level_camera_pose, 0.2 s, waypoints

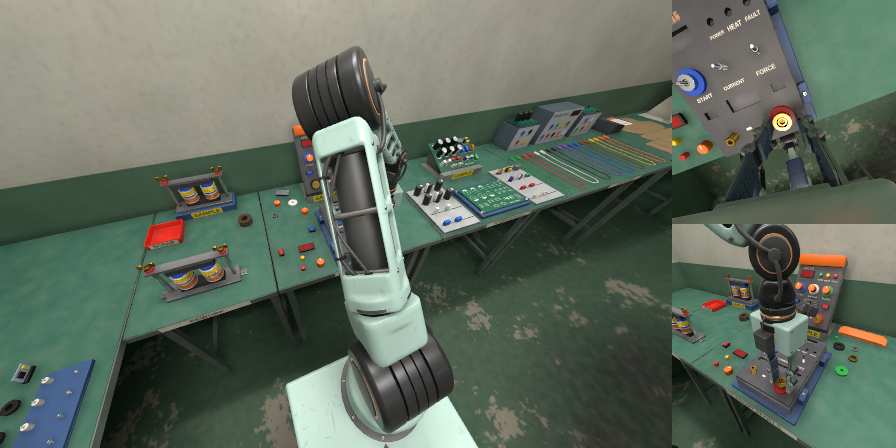R 147 589 543, 0 100 -1, 98 0 21, 41. Base. Camera 682, 0 72 69, 100 0 0
R537647386500600499598500521041 B500500500

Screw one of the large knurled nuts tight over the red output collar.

R537647386500600499578500563041
